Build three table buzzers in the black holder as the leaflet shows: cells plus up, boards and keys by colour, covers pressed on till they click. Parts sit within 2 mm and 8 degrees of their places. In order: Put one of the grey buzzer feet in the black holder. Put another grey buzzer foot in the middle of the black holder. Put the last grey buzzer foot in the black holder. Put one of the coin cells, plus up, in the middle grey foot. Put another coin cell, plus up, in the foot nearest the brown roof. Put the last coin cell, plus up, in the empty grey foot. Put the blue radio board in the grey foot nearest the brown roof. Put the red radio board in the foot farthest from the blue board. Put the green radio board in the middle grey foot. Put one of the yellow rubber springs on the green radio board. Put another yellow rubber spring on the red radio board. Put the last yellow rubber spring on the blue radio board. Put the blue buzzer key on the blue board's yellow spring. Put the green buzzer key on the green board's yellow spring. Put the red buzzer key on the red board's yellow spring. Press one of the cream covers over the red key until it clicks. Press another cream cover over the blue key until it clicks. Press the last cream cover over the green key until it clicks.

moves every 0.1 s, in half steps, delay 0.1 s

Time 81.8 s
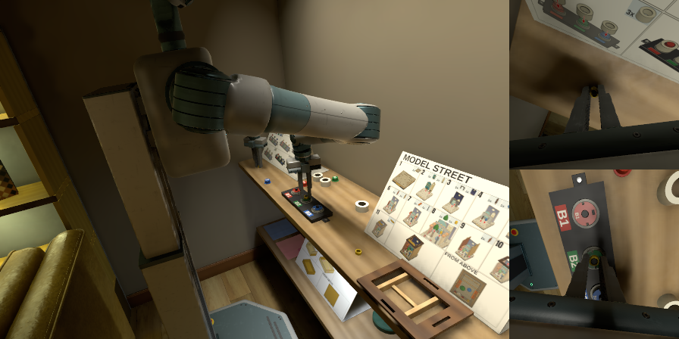C524 R530655506500600500600500504019e559560430 L481664617500600500582500443015e419539603

hold
R498500496502500500514
hold
hold
R500498498500500500500
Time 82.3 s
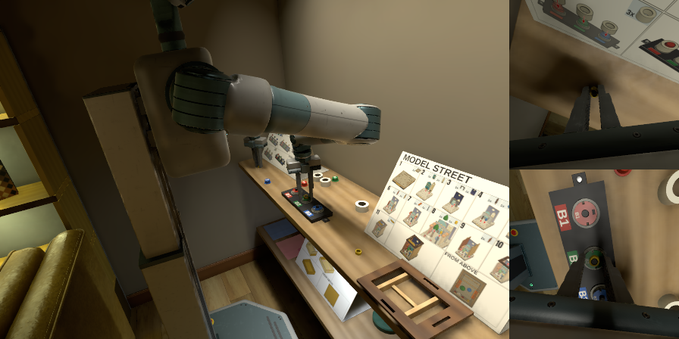C524 R530656505500600501600500504033e559561430 L481664617500600500582500443015e419539603

R500494498 L500494498
R500482498 L500480496
R500466494 L502460492
R508456469 L508434473
R518452439500500500497 L521418449
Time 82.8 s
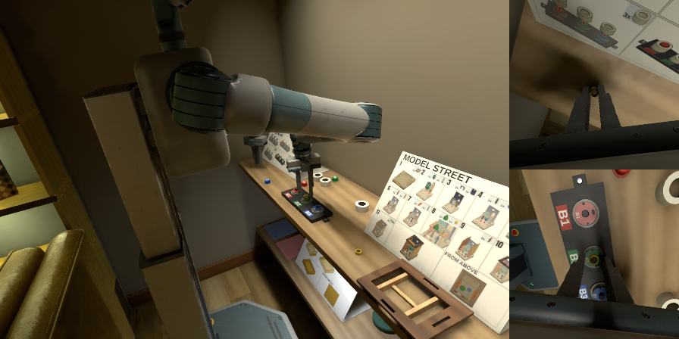C524 R530653505500600501600500504033e559560429 L481660617500600500582500443015e418538603

R532460400 L535418414
R542470371e551468389 L549430385
R549482353 L558452362
R551488345498500500500 L567468350e552526505
R548494341 L569482344498502500500
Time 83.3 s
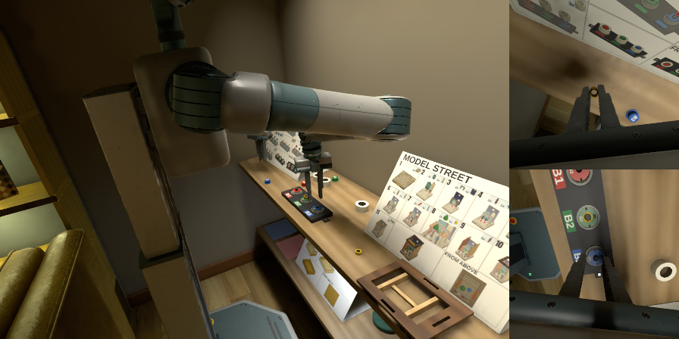C524 R538647484500600501600500504030e568554412 L490647598500600500582500443015e417534603

R550496341 L570490341498506500500
R548498339e517474345 L568494340500522500500
R550500339e506472343 L568496338500540500500
R550504341e497472346 L570494337500558500500
R550510341e486476345 L570494337498566498500
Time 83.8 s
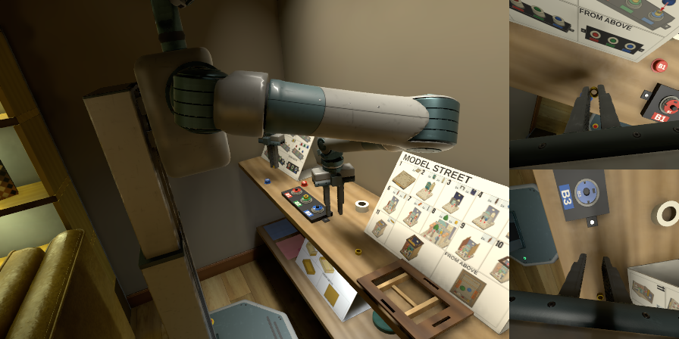C524 R548646453500600500600500504030e574549381 L504646567500600500574500432015e433544603

R545522351e477486357 L570498337498572498500
R540534365e472494375 L568502340500572500500
R528542400e475506413 L565510348500570500500
R518544435e483510451 L560520362500564500500
R508532467e491512479 L542530399500548498500
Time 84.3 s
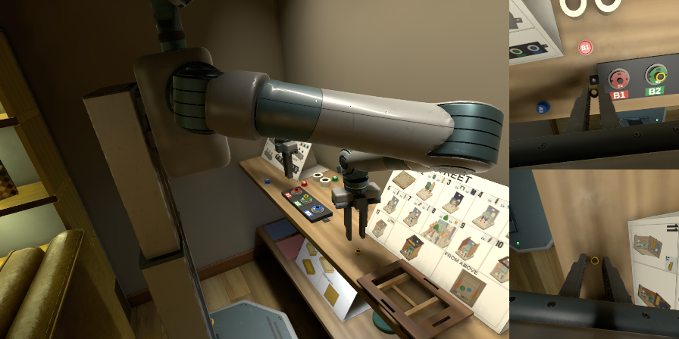C524 R557652427500600500600500504030e570546353 L518646535500600500534500406015e459557597

L526534436500530498500
R500504496 L510526469
hold
hold
hold
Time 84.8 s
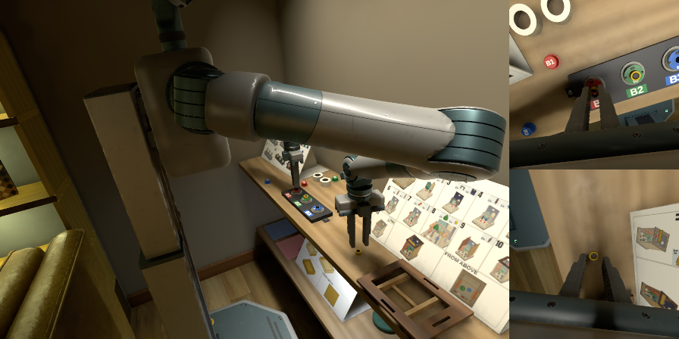C524 R558655424500600500600500504030e569548350 L523652525500600500517500401015e472564590

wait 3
L498498500
R498498500
L498500500
hold
hold
L498498500
hold
hold
R496514500 L498502500
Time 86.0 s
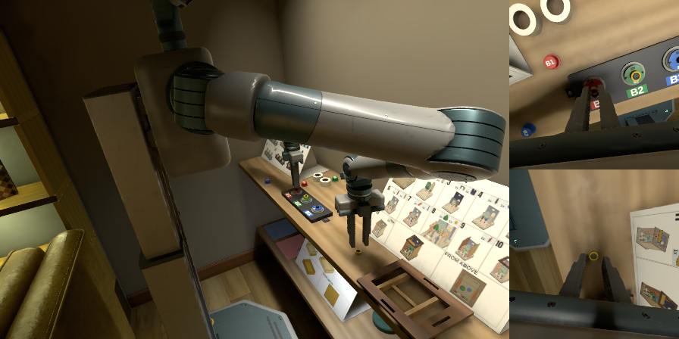C524 R558655424500600500600500504030e569548350 L523652525500600500517500401015e471564590

R496530500 L496508500502500502500
R496542498 L496510498
R498542498 L496508498
R498532500
R498520500
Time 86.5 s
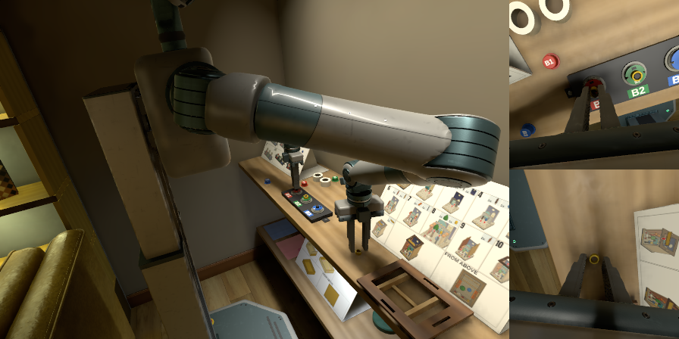C524 R557661424500600500600500504030e568551351 L523653525500600500517501401015e472565589

hold
hold
hold
R500500498500500500485
hold
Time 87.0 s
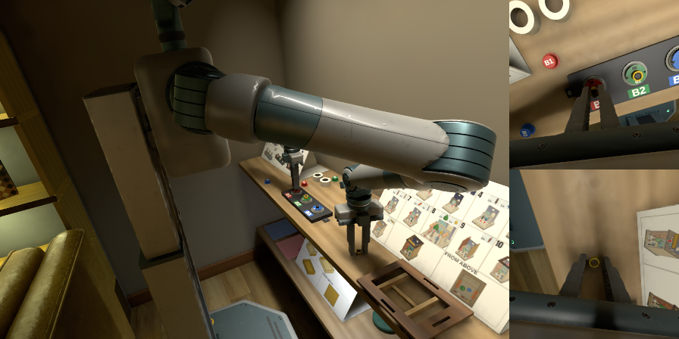C524 R557663424500600500600500504030e568553352 L522654525499600501517501401015e472565589

hold
hold
R498498498500500500497
hold
hold
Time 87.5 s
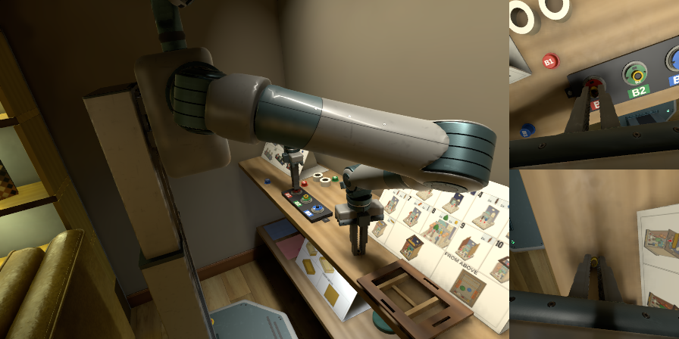C524 R557663424500600500600500504014e568553352 L522654525499600501517501401015e472565589

L500500498
L500500498498500498500
hold
L500500500
R498498500
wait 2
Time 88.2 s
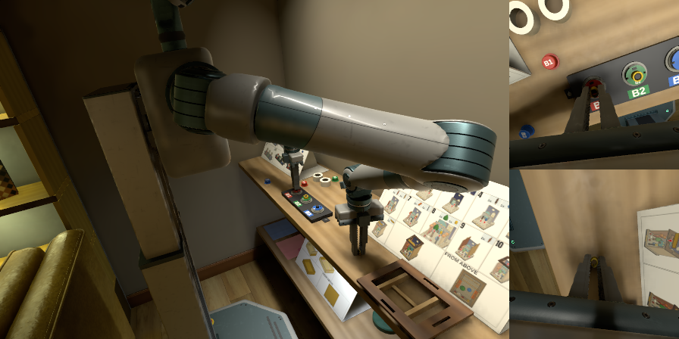C524 R557663424500600500600500504014e568553352 L523654525500600500517500401015e471565590

hold
L498500498502500500503
hold
hold
hold
hold
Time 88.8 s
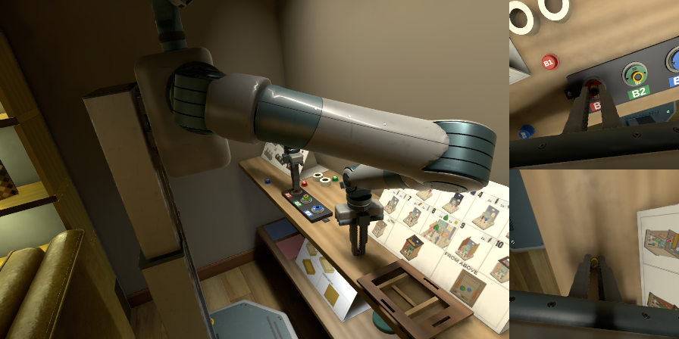C524 R557663424500600500600500504014e568553352 L523654525500600500517500401018e472565589

L498502500
L498504500
L498506498
L500506498
hold
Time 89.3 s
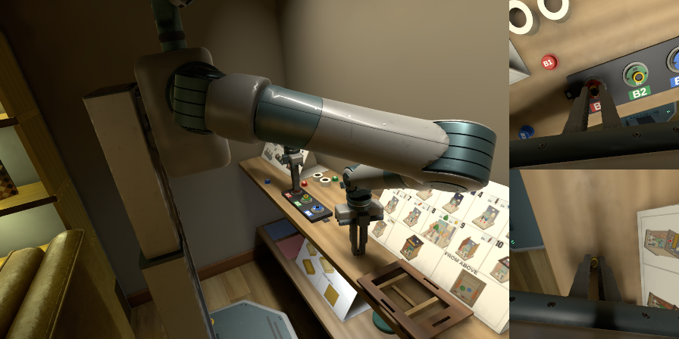C524 R557663424500600500600500504014e568553352 L523655525500600500517500401018e472565589

hold
hold
L498500500500500500515
hold
hold
L498498498
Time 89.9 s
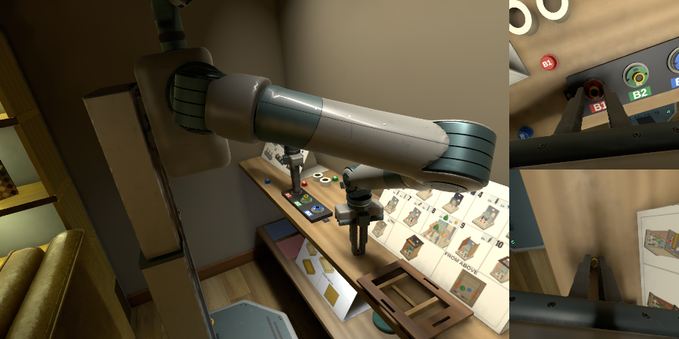C524 R557663424500600500600500504014e568553352 L523656525500600500517500401033e472566589

R498496500 L498494498
R498478500 L498480498
R496458506 L494462504500500500506
R490432529 L476452532
R479418557e523462545 L452450561
R468420596e529472588 L424460597
